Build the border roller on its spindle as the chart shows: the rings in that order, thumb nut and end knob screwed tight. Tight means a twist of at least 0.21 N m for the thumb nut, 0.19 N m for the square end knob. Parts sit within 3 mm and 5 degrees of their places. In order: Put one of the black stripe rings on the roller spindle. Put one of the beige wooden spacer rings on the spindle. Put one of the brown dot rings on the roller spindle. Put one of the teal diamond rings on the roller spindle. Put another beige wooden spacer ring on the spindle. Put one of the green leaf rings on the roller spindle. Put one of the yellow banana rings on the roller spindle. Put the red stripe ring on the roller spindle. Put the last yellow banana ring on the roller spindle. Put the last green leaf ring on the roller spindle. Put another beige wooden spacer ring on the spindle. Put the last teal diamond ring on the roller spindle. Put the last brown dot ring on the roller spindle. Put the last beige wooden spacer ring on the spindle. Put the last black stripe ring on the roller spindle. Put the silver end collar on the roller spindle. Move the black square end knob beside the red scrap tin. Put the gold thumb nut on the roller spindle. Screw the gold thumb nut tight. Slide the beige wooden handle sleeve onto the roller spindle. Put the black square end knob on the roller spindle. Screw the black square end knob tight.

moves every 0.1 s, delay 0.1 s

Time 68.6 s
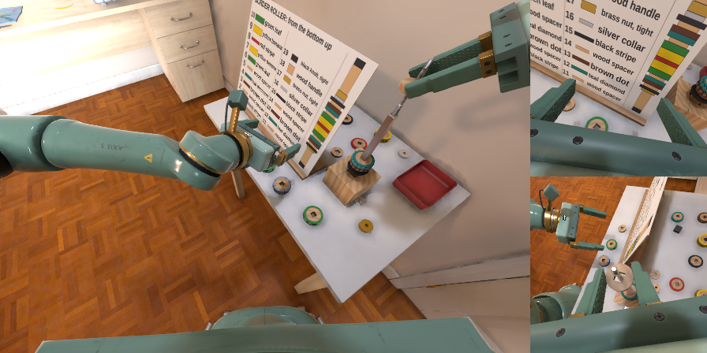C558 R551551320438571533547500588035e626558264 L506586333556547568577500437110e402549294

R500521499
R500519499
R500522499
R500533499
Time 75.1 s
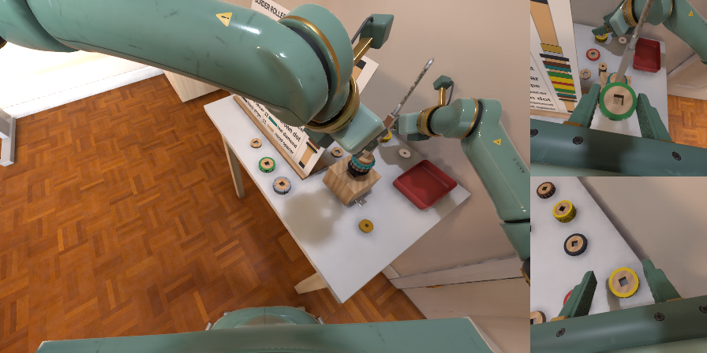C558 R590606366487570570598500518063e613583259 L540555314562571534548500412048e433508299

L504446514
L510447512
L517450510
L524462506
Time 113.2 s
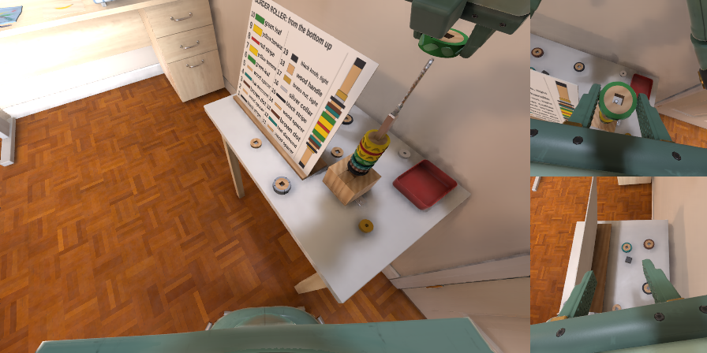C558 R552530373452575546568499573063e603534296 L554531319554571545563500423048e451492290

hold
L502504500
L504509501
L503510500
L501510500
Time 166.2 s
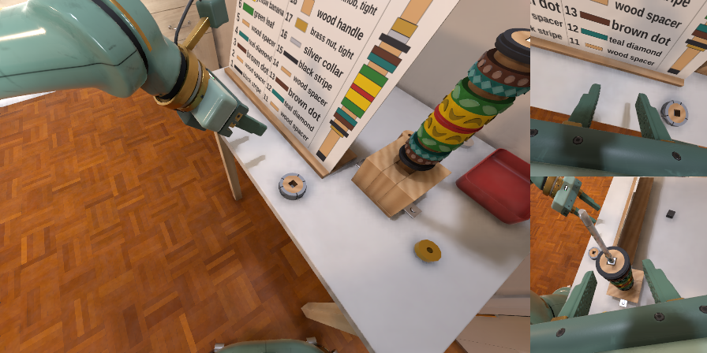C558 R563519296442570541557499582063e636526236 L493563320553576537557500418048e393529284

R541524517499516499482
R538532523499518499500e502509473
R535535525499519499500
R533537526500519499500
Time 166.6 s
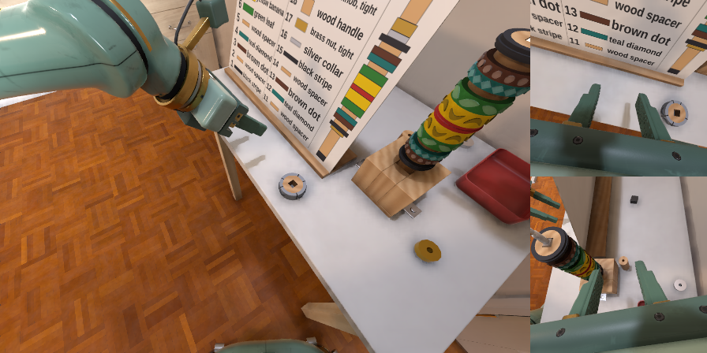C558 R579531305454572553576500565045e637530224 L493563320553576537557500418048e393529284

R531539525500519499500
R529540525500519499500
R528541524500519499500
R527542523501520499500
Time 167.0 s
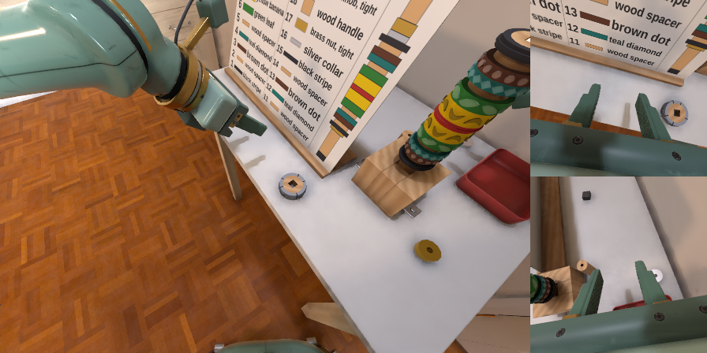C558 R592549316471572563591500542045e637531219 L493563320553576537557500418048e393529284

R525541521502519500500
R521538518502516500500
R516533514502513500500e500504507
R510525509501509500500
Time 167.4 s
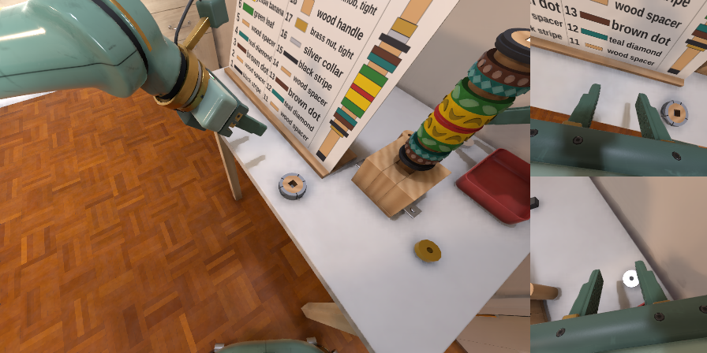C558 R602567325487571569598500518045e637531220 L493563320553576537557500418048e393529284

R505517505501505500500
R501509501
R500502500
hold
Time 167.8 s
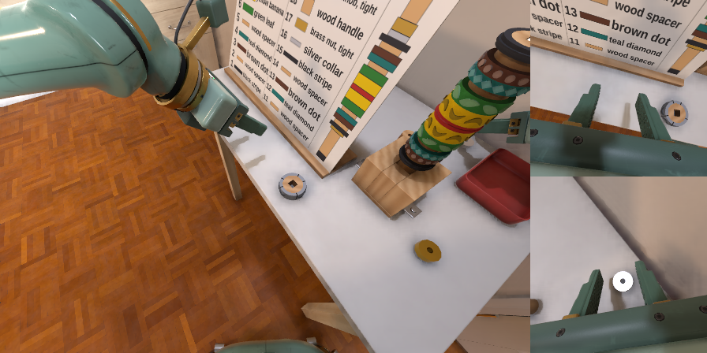C558 R603570326489570570599500515045e637531220 L493563320553576537557500418048e393529284

hold
R499514500
R499527500
R500523500
R500510499
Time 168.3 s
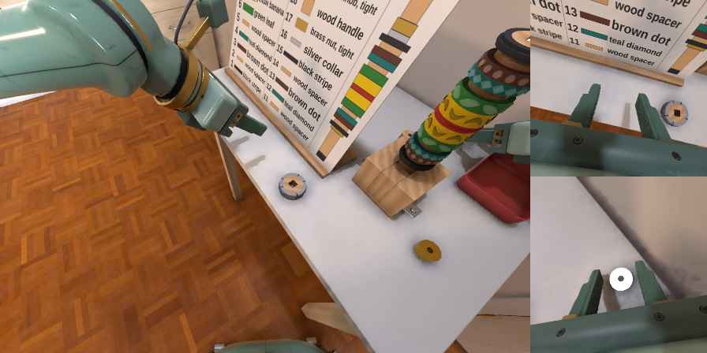C558 R603578326489570570599500515045e637531221 L493563320553576537557500418048e393529284

R500503499500501500500
R500500499
hold
R500499499500500500460
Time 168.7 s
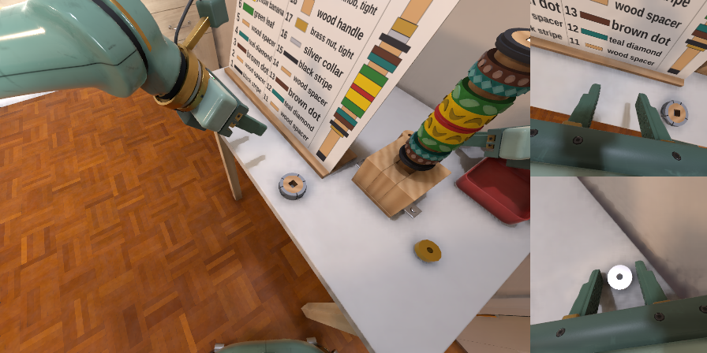C558 R603579326490570570599500515045e637532221 L493563320553576537557500418048e393529284

R500499499500500500460
R500499500500500500467
hold
hold
R500496499
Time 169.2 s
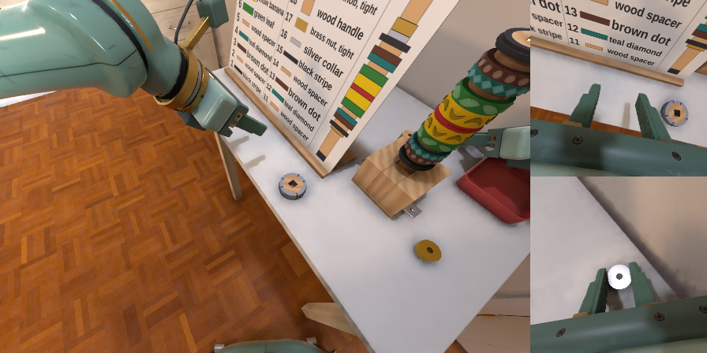C558 R603579326490571570599500515029e637532221 L493563320553576537557500418048e393529284

R499492499500499500500
R496484497500497500500
R493476496500496500500
R489467494500492500500
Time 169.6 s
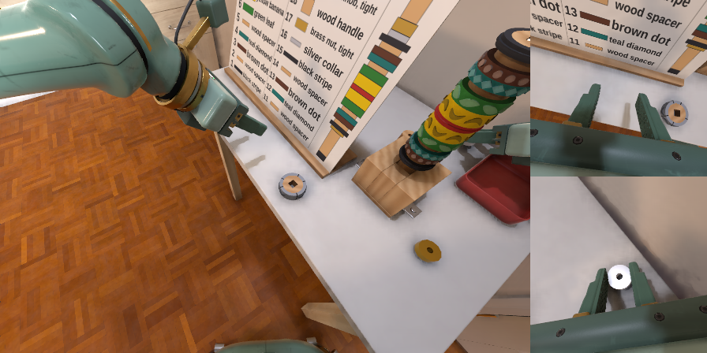C558 R601573325487570570598500518029e637531220 L493563320553576537557500418048e393529284

R484461492500489500500
R480457489500486500500e500502500
R477454487500484500500
R475453487500483501500
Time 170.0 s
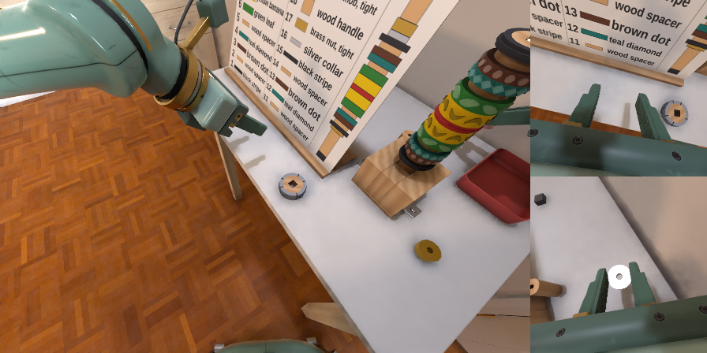C558 R593555321475571566593499536029e637531220 L493563320553576537557500418048e393529284

R474453486500482501500
R474453486500482500500
R474453485500482500500
R474453485500482500500
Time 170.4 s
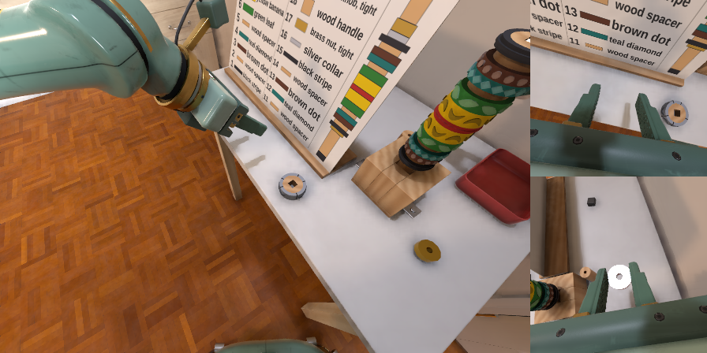C558 R583535315459571558581499559029e637530227 L493563320553576537557500418048e393529284

R475453484500482501500
R476453484499482501500
R477452485500483500500
R479451486500485500500
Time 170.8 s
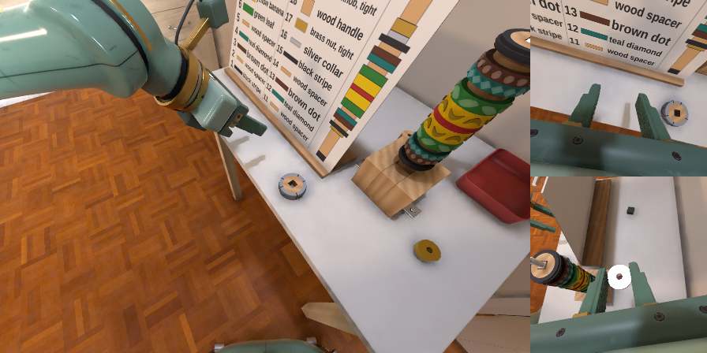C558 R574518309447571546565499576029e635526242 L493563320553576537557500418048e393529284

R480451485500488500500e488478535 Le500499500
R478452485500491500500e486473530
R475455486500494500500
R472466488500496500500
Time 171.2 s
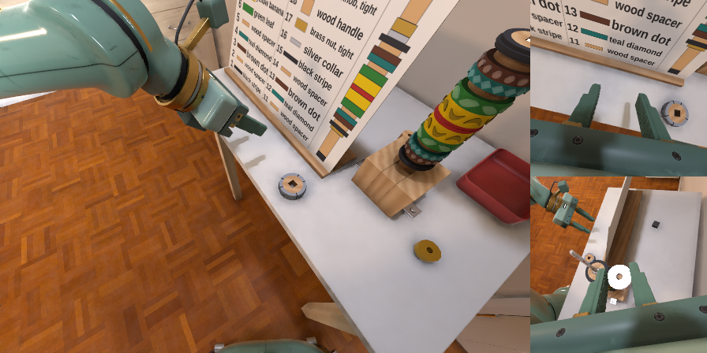C558 R565497302440571537552499585029e629515256 L493563320553576537557500418048e393529284

R472478489
R478491492500499501500
R486500495
R493503497
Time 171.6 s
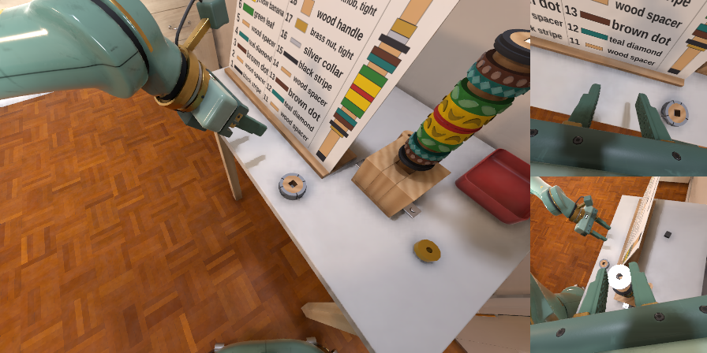C558 R554490298439571535550499587029e625510261 L493564320553576537557500418048e393529284

hold
hold
hold
R499505500
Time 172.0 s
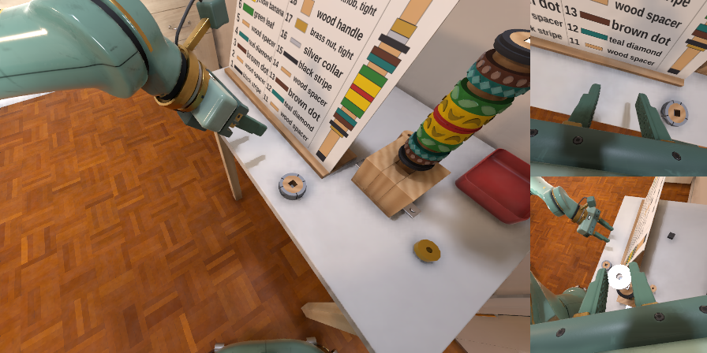C558 R553491298439571535549499587029e625510261 L493563320553576537557500418048e393529284

R497511499
R498515499
R499517499
R500524499
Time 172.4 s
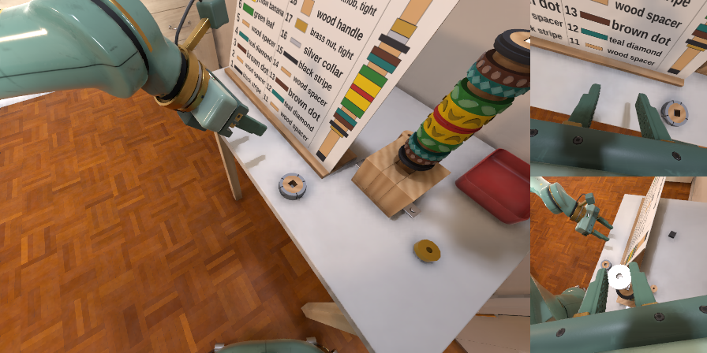C558 R552497298439571535549499587029e627514260 L493563320553576537557500418048e393529284

R500531499
R500531499
R500526499
R501520499
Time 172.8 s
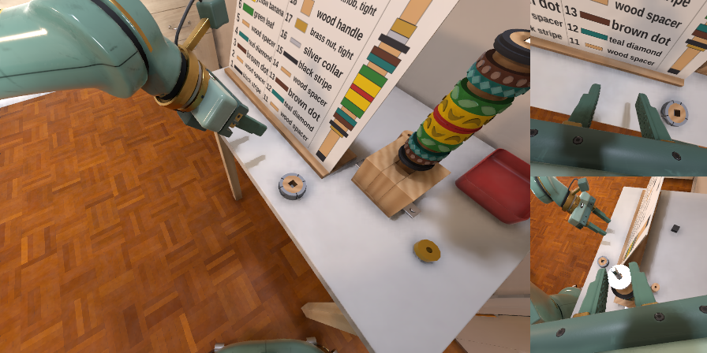C558 R552509298439571535549499587029e631521254 L493563320553576537557500418048e393529284

R501517499
R500516499
R500514499
R500508499
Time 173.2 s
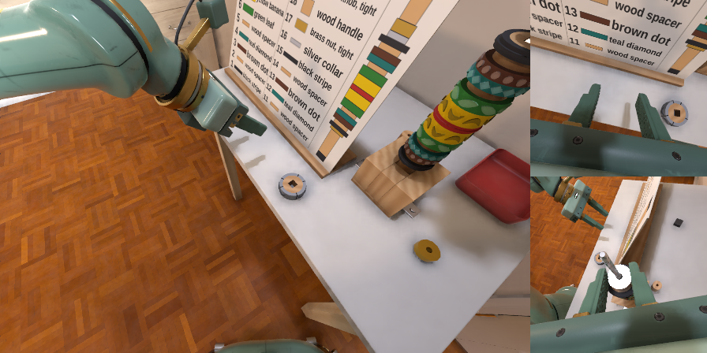C558 R552516298439571535549500587029e633524249 L493563320553576537557500418048e393529284

hold
hold
hold
R500500499500500500516
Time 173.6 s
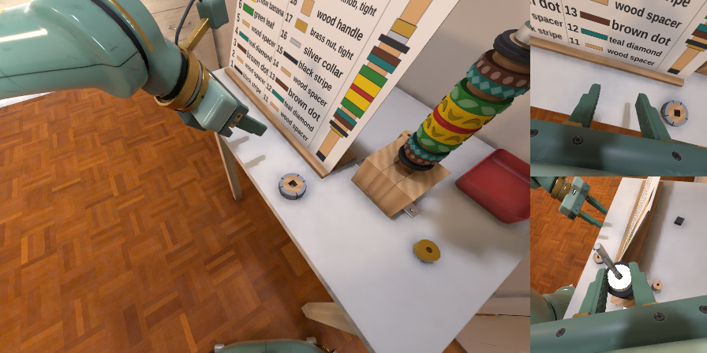C558 R552518298439571535549499587031e634525249 L493564320553576537557500418048e393529284

R501500499
R507497497
R514493496500501499500
R524491501499503498500
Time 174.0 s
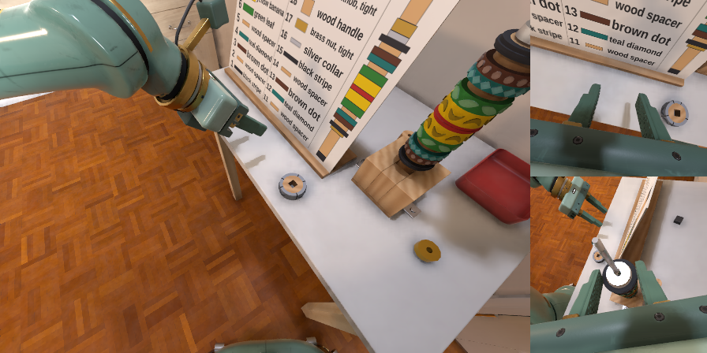C558 R557516297440571536550499586045e634525247 L493563320553576537557500418048e393529284

R530494510498505496500
R526503527497509495500
R517513542496511494500
R505520548496510495500
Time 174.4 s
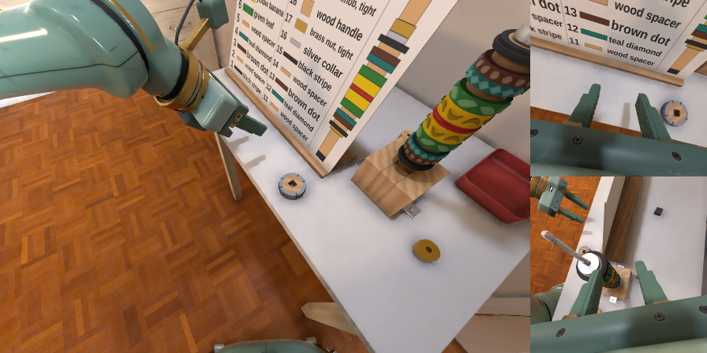C558 R566518308448576539559500581045e633525250 L493563320553576537557500418048e393529284

R497524548497509496500e491499526
R491527545499509497500
R487529543499508498500
R484530542499507498500
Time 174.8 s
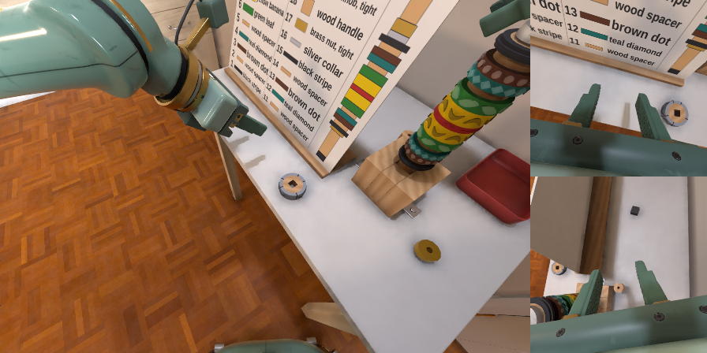C558 R563529328456580541568500573045e629525261 L493563320553576537557500418048e393529284

R482530541500507499500
R480530540500507499500
R480530539500507499500
R478531539501507499500
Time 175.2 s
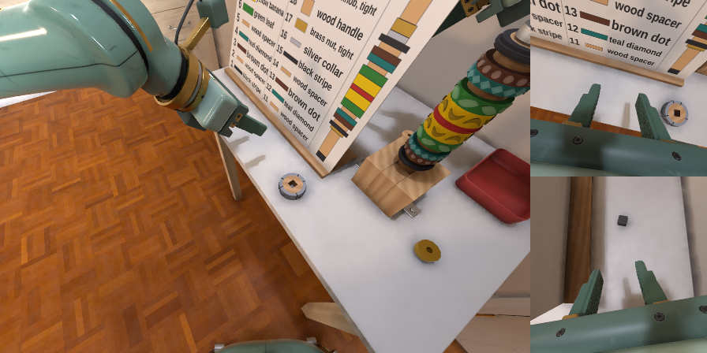C558 R554543347462581544576500565045e621528273 L493563320553576537557500418048e393529284

R477531538501508500500
R476530537500508500500
R475530536500509500500
R473530536501511500500
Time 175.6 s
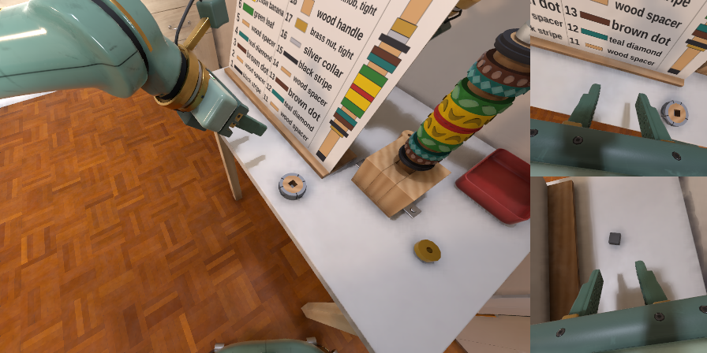C558 R545555361467582547582500557045e610533285 L493563320553576537557500418048e393529284

R473528535501512499500
R474525530501512499500
R478522523501511500500
R485518514501508500500
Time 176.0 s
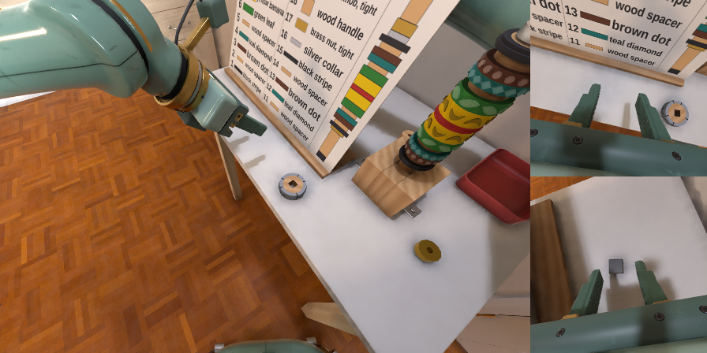C558 R535566375476582552591500542045e597537295 L493563320553576537557500418048e393528284

R491514507500505500500
R495507503
hold
hold
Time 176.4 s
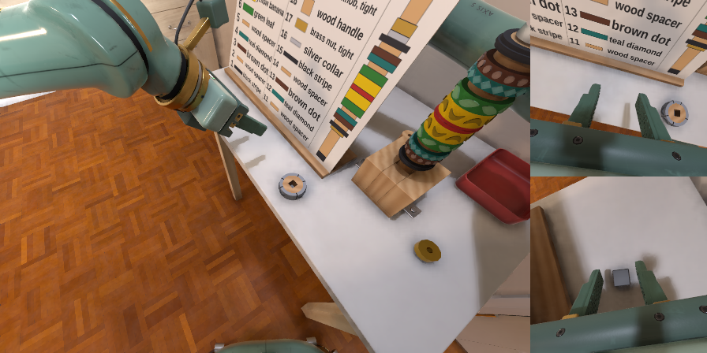C558 R532570377478582553593500538045e593539296 L493563320553576537557500418048e393529284

R500499499
R500502499
R500514499
R500526499
R500522499
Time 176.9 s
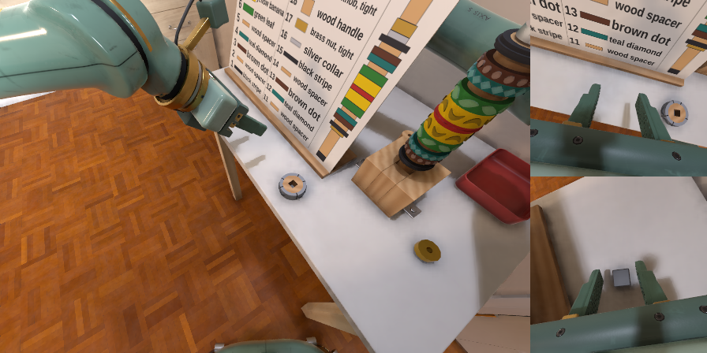C558 R532575377478582553593500538045e594542296 L493563320553576537557500418048e393529284

R500510499
R500502499
hold
hold
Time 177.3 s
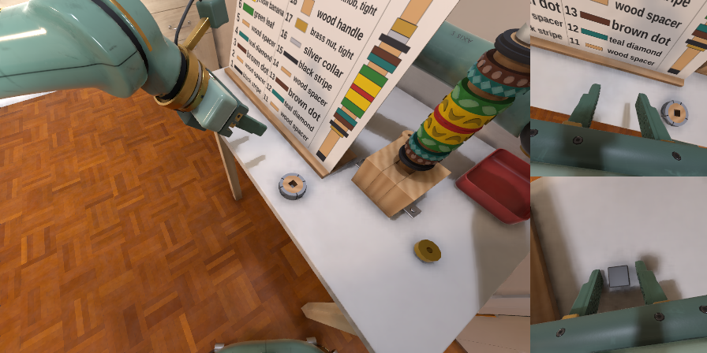C558 R532579377478582553593500538045e594544295 L493563320553576537557500418048e393529284

R500499500501500500460
R500499500501500500460
R500499499500500500473
hold
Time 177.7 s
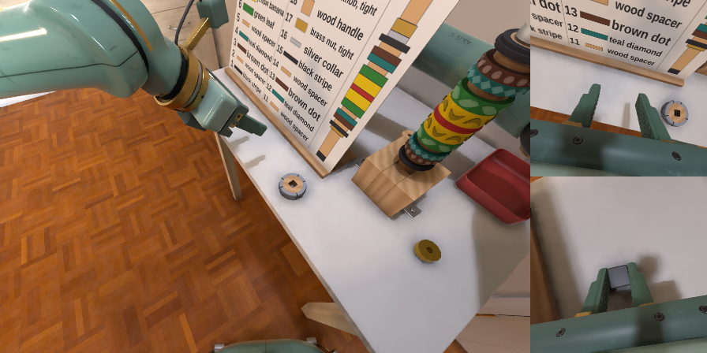C558 R532579377478581554593500538026e594544295 L493563320553576537557500418048e393529284

hold
R501496499
R502492498
R507487493
R513484486
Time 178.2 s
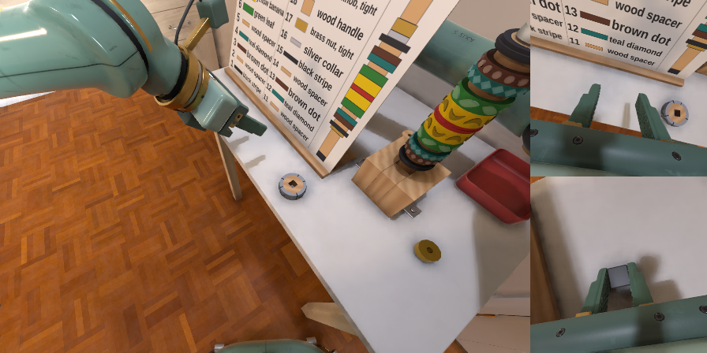C558 R533577376478582554592500538026e596543295 L493563320553576537557500418048e393529284

R521485478500499500500
R528488471
R533492466499498500500
R536495463499498500500e540494466
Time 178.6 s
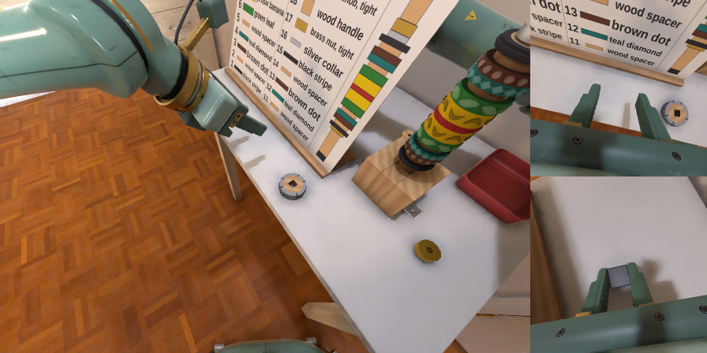C558 R545572364478581554592499539026e609541286 L493563320553576537557500418048e393529284

R538498461499498500500
R538500461499497500500
R538501461
R537501460500498500500
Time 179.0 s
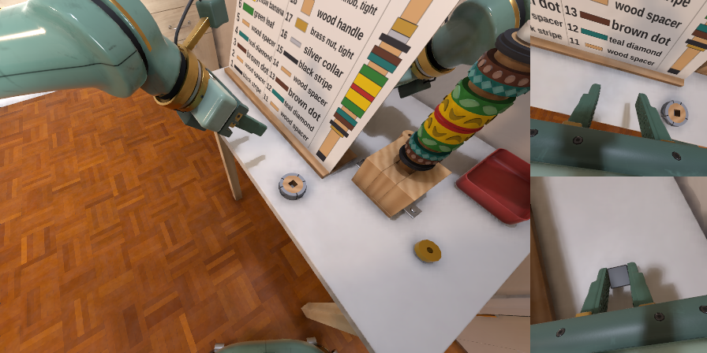C558 R559571350476581553591499542026e625539268 L493563320553576537557500418048e393529284

R534500458500497500500
R531498456499496500500
R528498454499497500500
R527498454
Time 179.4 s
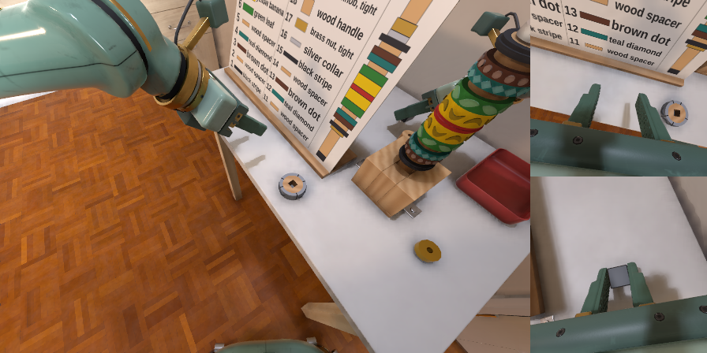C558 R575571329474581552589499546026e635534245 L493563320553576537557500418048e393529284

R524501459499499500500
R520503466499499500500
R514506476
R509507485
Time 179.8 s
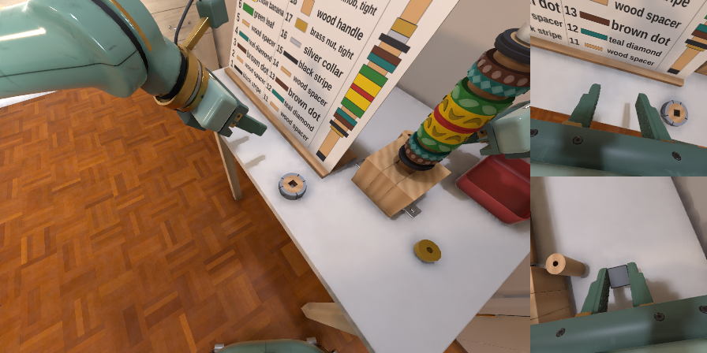C558 R583572316474582552588499547026e637528226 L493563320553576537557500418048e393529284

R504505493
hold
hold
hold
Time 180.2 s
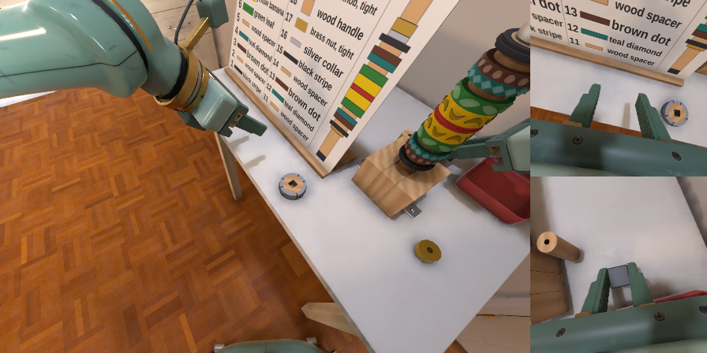C558 R584574313473582551588500547026e637527223 L493563320553576537557500418048e393529284

R500506499
R500512499
R500512500
R500508500
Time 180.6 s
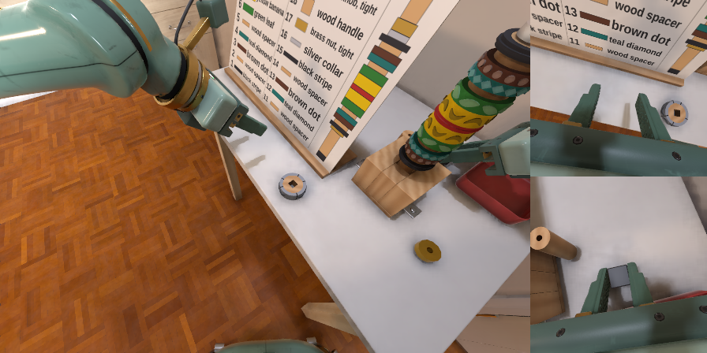C558 R584578313473582551588500547026e637527224 L493563320553576537557500418048e393528284

R500505499
R500502499
hold
R500500500
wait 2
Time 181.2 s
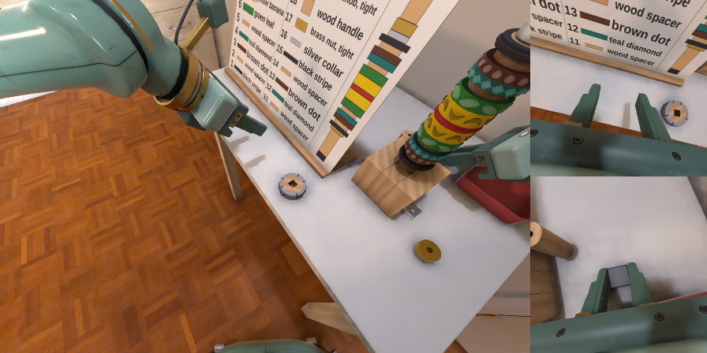C558 R584580313473582551588500547026e637527224 L493563320553576537557500418048e393529284

R500500499500500500520
hold
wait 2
R500499500
R500495500
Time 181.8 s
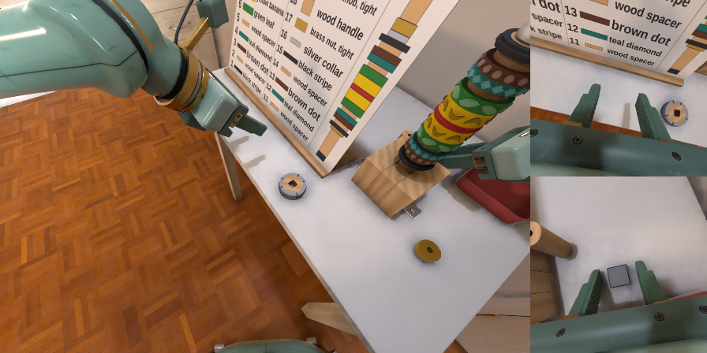C558 R585580313473582551588500547046e637527224 L493563320553576537557500418048e393529284

R500489500
R500482500e500504500
R499478501499500499500e501505503
R498479505495499497500
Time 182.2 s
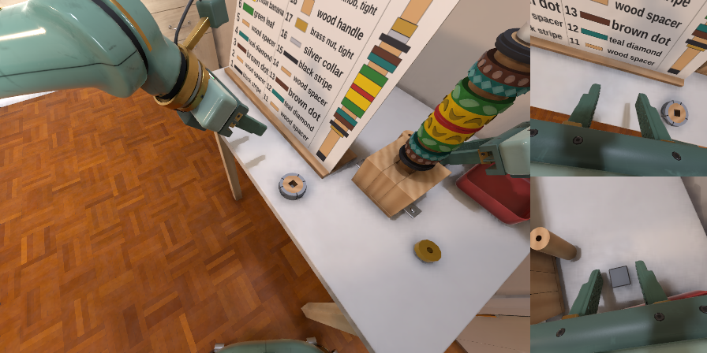C558 R585574313474582551588499547046e637528224 L493563320553576537557500418048e393529284

R496484508491498495503
R494489504489496494500
R494493497489496494500
R496496495492496496500
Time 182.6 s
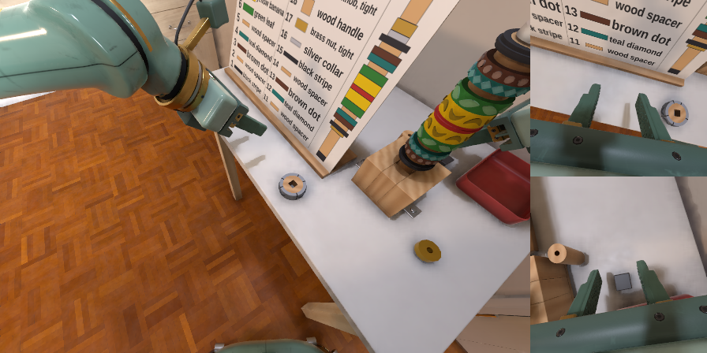C558 R583568315479591537586499551049e636531237 L493563320553576537557500418048e393529284

R497498496495497497500
R499499497
R500499498499500499500
hold
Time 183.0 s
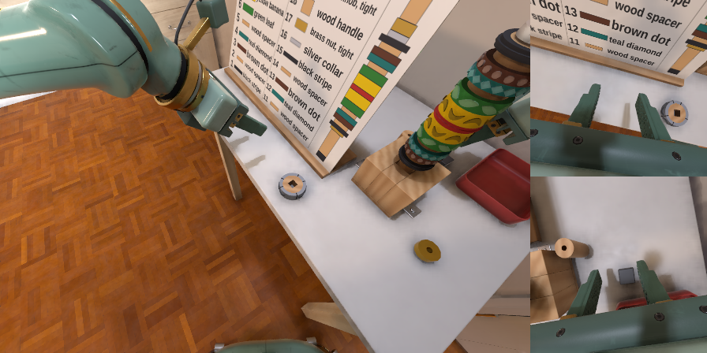C558 R582568314481593532585499553049e636531240 L493563320553576537557500418048e393529284

hold
hold
R500497500 L500496499
R500492499e500496499 L500492499e501498498
R500487499501500500500e500491498 L500487499e502494496
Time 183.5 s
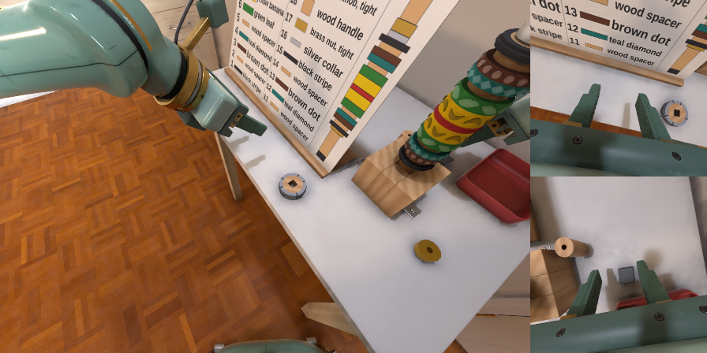C558 R582567314481593532585499553049e636532240 L493563320553576537557500418048e393529284

R500484498e499487498 L500483498501500500500e502488493
R500481499e499484499 L500480498e502484492
R500477499e498483500 L500477499e502481492
R500472499e498484501 L500473499e503479492
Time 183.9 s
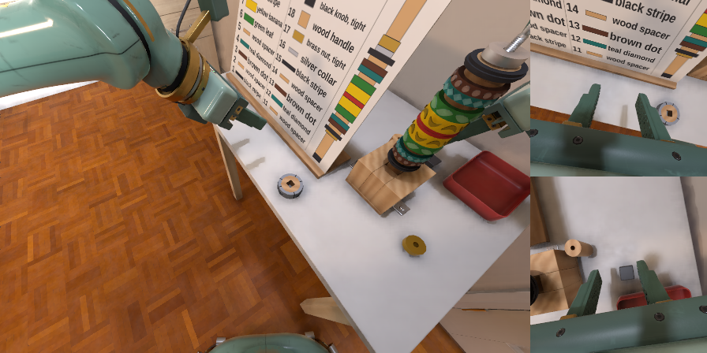C558 R582567319481593533585499553049e635533245 L493562325553576537557501418048e394530286

R499474499e498484500 L500474499e503479491
R500477499e498482499 L500476499e502479491
R500479499e498482498 L500478499e502481491
R500477500501500500500e498482498 L500477499e502480491
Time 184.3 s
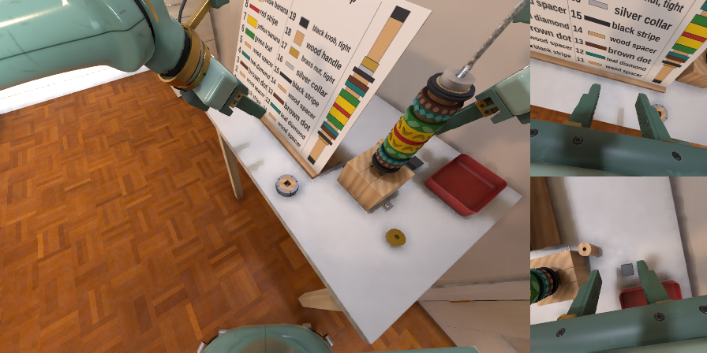C558 R581566324481593532585499553049e634535250 L493562330553576537557500418048e395530288

R500476499e498481499 L500477499501500500500e503479491
R500478499e498481499 L499479499e502480491
R500479499e497482499 L499479500e503481492
R500479499e497482499 L500479500e503481492
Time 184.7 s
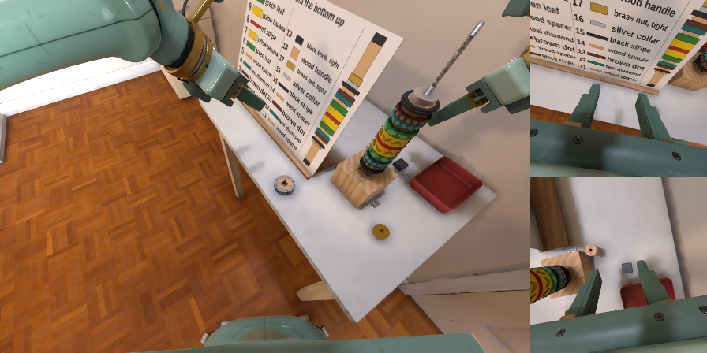C558 R581567330480592533585499553049e633537256 L493562335553576538557501418048e396531290

R500478499e497481499 L500478499e503480492
R499479500e497481499 L500479499e503481492
R500479500e497480499 L500478500e504480492
R500478499e497479499 L500477499e504479492
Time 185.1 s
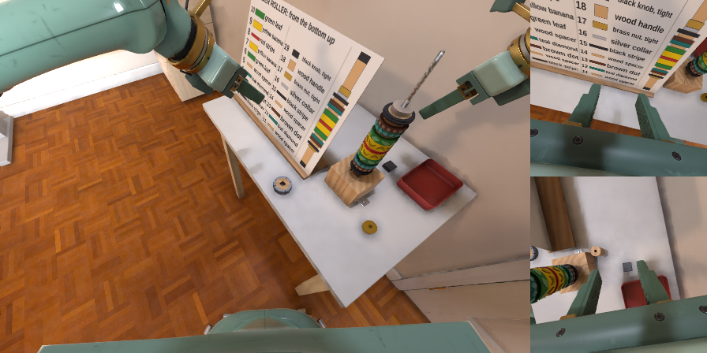C558 R581567335480592533585499553049e631538261 L493563341553576538557501418048e397532292

R500477499e497479499 L500477499e504479493
R500479499e497480499 L499479500e503481493
R500481500500500500500e497481499 L499481500e503483493
R500480500e497480499 L500480500500500500500e504482493
